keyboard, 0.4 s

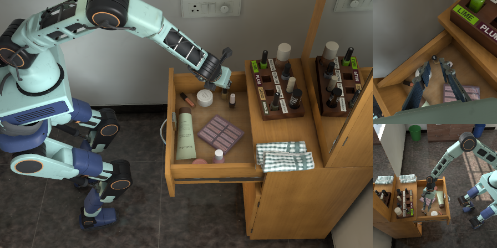R 67 1079 898, 21 86 47, 91 1 -42, 29. Base. Camera 1817, -5 83 56, 100 6 0

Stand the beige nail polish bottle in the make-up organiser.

> d8 f37 w20
